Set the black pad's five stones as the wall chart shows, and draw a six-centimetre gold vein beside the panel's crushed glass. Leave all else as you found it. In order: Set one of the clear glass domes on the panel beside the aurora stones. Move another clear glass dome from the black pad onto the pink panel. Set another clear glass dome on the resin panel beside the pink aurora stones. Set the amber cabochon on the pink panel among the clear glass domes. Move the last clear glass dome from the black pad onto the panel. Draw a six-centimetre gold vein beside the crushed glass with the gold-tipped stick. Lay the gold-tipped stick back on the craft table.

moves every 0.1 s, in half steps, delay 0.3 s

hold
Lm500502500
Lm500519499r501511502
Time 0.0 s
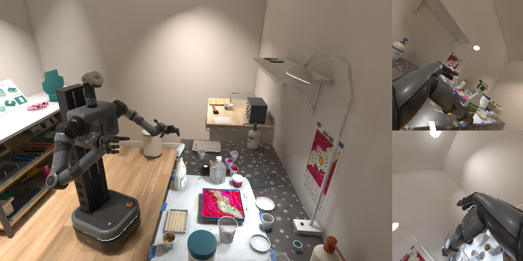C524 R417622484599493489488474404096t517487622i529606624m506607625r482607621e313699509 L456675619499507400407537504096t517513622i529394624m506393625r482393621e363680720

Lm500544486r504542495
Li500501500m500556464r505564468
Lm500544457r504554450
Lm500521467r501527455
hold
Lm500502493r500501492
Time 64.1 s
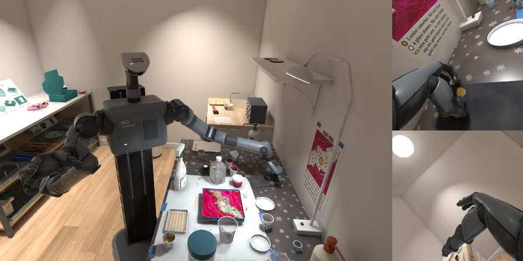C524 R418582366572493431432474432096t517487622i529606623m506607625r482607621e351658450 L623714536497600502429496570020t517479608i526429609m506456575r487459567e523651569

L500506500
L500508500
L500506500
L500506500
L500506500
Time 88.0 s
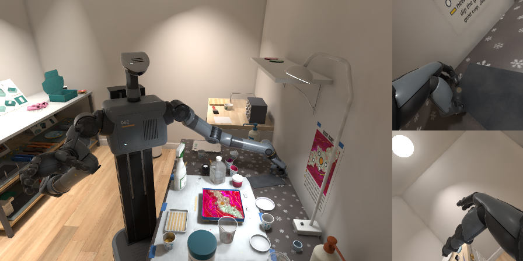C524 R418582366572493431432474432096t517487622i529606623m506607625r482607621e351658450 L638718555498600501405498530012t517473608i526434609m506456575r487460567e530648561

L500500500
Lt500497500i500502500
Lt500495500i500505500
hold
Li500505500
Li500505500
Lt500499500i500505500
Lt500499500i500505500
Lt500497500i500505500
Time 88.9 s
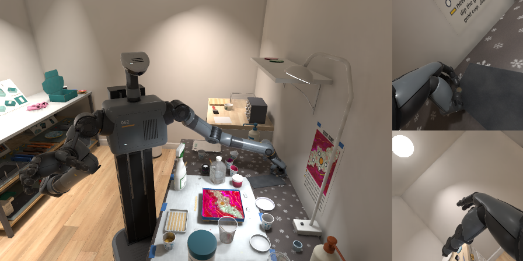C524 R418582366572493431432474432096t517487622i529606623m506607625r482607621e351658450 L638718556498600501405498530005t517469608i525439609m506456575r487460567e530648561

Lt500501500i500501500
Lt500498499i500501499m500500498r500500499
Lm500500497r500500497
Lt501496499i500503499
Lm500500497r500500497
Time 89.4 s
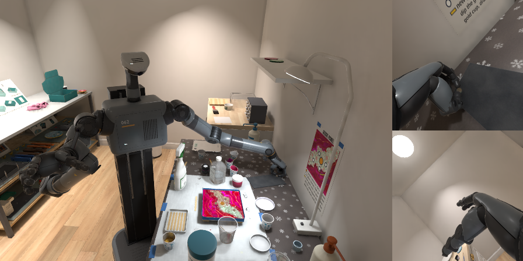C524 R418582366572493431432474432096t517487622i529606623m506607625r482607621e351658450 L638718555498600501405498530001t517468608i525445609m506456575r487460567e530648561

L500494500m500500497r500500498
L500488500r500499498
L500484500i500503498m500500498
L500482500
L500488500
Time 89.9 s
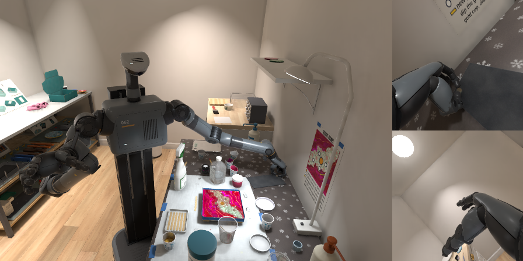C524 R418582366572493431432474432096t517487622i529606623m506607625r482607621e351658450 L638717556498600501405498530000t517467608i525444609m506456571r487460563e530648561

hold
hold
L495486496
L490470493499502498500
L480464484500508492500
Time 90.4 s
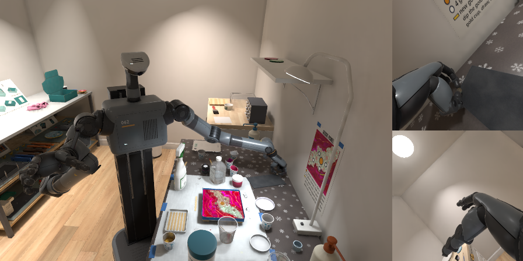C524 R418582366572493431432474432096t517487622i529606623m506607625r482607621e351658450 L638714556498600501405498530000t517467608i525444609m506456569r487459562e529648562

L470462476502514488500
L459462471503520484500
L450460464504524480500
L446464459504526478500
L444466456504528478500
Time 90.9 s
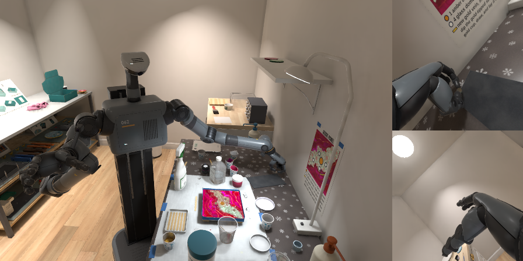C524 R418582366572493431432474432096t517487622i529606623m506607625r482607621e351658450 L634707552503600502407503536000t517467608i525445609m506456569r487459562e521652569

L443470454504530480500
L443472452503534482500
L443476452505534485500
L444480450505534485500
L443484445504534487500
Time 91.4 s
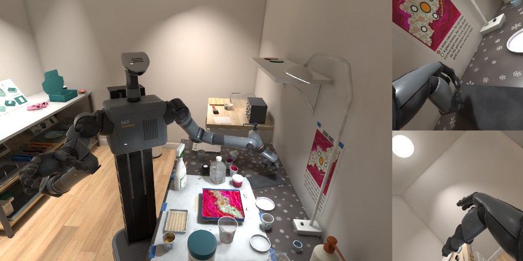C524 R418582366572493431432474432096t517487622i529606623m506607625r482607621e351658450 L620697542524597503420518558000t517467608i525445609m506456569r487459562e504657579

L444486444503534489500
L442488443505536491500
L442492443504536493500e491482522
L441496440504538495500e498482520
L441498439505538497500
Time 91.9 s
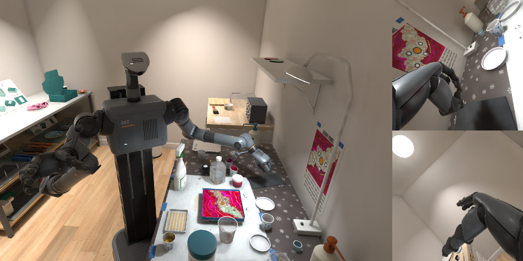C524 R418582366572493431432474432096t517487622i529606623m506607625r482607621e351658450 L605691527538592498446525580000t517467608i525445609m506456569r487459562e494654587

L439500438506536502500
L437504439505536504500
L437506439507536506500
L435508439507536511500
L433510438509534513500
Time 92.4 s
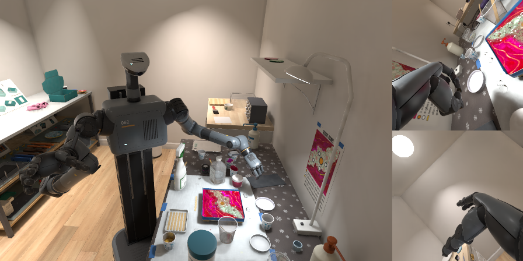C524 R418582366572493431432474432096t517487622i529606623m506607625r482607621e351658450 L588689511540591489478521595000t517467608i525445609m506456569r487459562e494649592

L433512438510532516500
L433512438511530518500
L431514438513528520500e549502469
L429516437514526523500e550506459
L429518437518524522500e554506452
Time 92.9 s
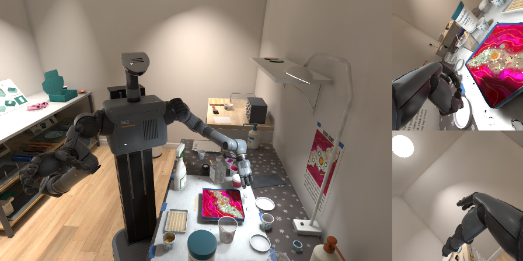C524 R418582366572493431432474432096t517487622i529606623m506607625r482607621e351658450 L570692493527595485508513599000t517467608i525445609m506456569r487459562e504645592

L432524440521520521500
L435530445520516518500
L449534460511508512500
L470534476
L484520489
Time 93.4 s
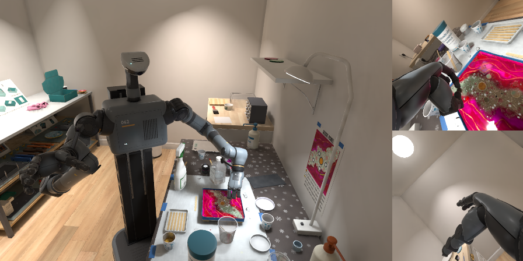C524 R418582366572493431432474432096t517487622i529606623m506607625r482607621e351658450 L550697477506600497530501595000t517467608i525445609m506456569r487459562e518646580

hold
L500502500
hold
hold
L500504500
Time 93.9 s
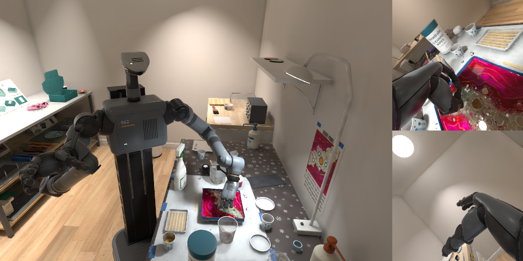C524 R418582366572493431432474432096t517487622i529606623m506607625r482607621e351658450 L542704470500600502534498594000t517467608i525445609m506456569r487459562e520649574

L500508500
L500510500
L500510500
L500512500
L500512500
